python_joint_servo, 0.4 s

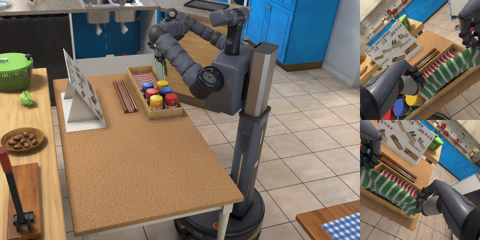R joints 83 40 -57 74 93 -81 -19, 631 -199 198, -5 5 -100, 61 79 1, 0, tips 15 44 122, 22 55 126, 4 54 124, -13 50 122, -28 52 109. L joints 119 -6 -103 86 90 -99 130, 498 -78 197, 5 -5 -100, -73 -68 0, 0, tips 16 -45 122, 22 -57 125, 4 -55 124, -13 -53 122, -28 -54 109. Torso joints 585. Base. Camera -626 1603 1035, 43 -74 -52, -85 -53 5
right.servo_j([1.442, 0.693, -0.993, 1.297, 1.617, -1.421, -0.330])
right.gripper.move(0.000)
right.move_thumb(0.015, 0.044, 0.122)
right.move_index(0.022, 0.055, 0.126)
right.move_middle(0.004, 0.054, 0.124)
right.move_ring(-0.013, 0.050, 0.122)
right.move_little(-0.028, 0.052, 0.109)
left.servo_j([2.082, -0.097, -1.791, 1.494, 1.567, -1.733, 2.261])
left.gripper.move(0.000)
left.move_thumb(0.016, -0.045, 0.122)
left.move_index(0.022, -0.057, 0.125)
left.move_middle(0.004, -0.055, 0.124)
left.move_ring(-0.013, -0.053, 0.122)
left.move_little(-0.028, -0.054, 0.109)
torso.move(0.585)
base.move(0.000, 0.000, 0.000)

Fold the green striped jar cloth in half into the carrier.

right.servo_j([1.407, 0.646, -1.004, 1.214, 1.623, -1.396, -0.442])
right.move_thumb(0.017, 0.051, 0.120)
right.move_index(0.021, 0.047, 0.123)
right.move_middle(0.004, 0.053, 0.124)
left.servo_j([1.935, -0.101, -1.729, 1.479, 1.434, -1.827, 2.325])
left.move_thumb(0.017, -0.052, 0.119)
left.move_index(0.020, -0.051, 0.122)
left.move_ring(-0.013, -0.054, 0.122)
torso.move(0.584)
